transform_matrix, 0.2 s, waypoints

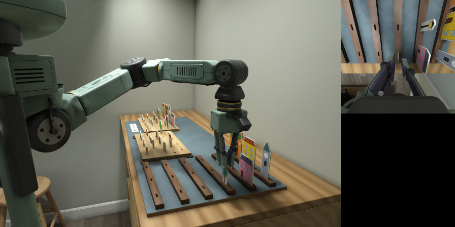R 503 -405 100, 0 0 -100, 71 -71 0, 16. Base. Camera -54 -545 369, 84 49 -23, 50 -87 -1
matrix: 0.706 0.709 0.002 0.503 0.709 -0.706 -0.001 -0.405 0.001 0.002 -1.000 0.100; gripper: 0.016
base: 0.000 0.000 0.000

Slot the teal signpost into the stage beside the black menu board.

matrix: 0.706 0.708 0.002 0.504 0.708 -0.706 -0.001 -0.405 0.001 0.003 -1.000 0.098
